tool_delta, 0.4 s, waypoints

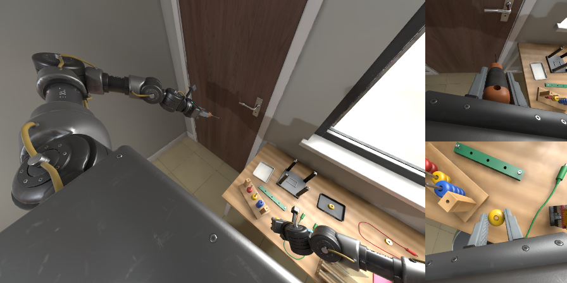R 321 793 126, 8 91 42, 98 0 -20, 29. L -41 486 575, 61 67 42, 56 0 -83, 32. Base. Camera 870, 0 78 62, 100 0 0

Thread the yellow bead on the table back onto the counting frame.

R568463443511500477495 L500500500500500500468 B500500500
